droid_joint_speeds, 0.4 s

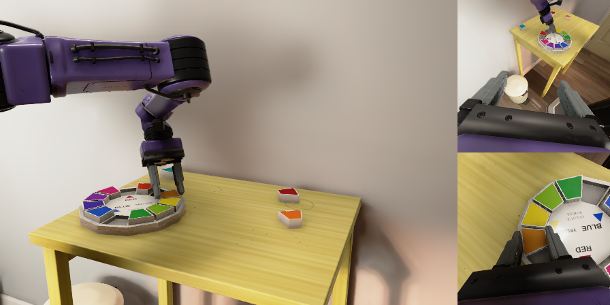R joints 97 78 61 91 45 131 135, 347 -508 42, -58 -10 -81, -16 99 -1, 44. L joints 111 58 71 119 127 45 -68, 447 36 250, 5 -83 -56, -100 1 -10, 94. Torso joints 705. Camera -555 -445 382, 94 -21 -27, -22 -98 0

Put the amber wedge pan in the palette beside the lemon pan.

[0.00, 0.00, 0.00, 0.00, 0.00, 0.00, 0.00, 0.34, 0.00, 0.00, 0.00, 0.00, 0.00, 0.00, 0.00, 0.00, 0.000]
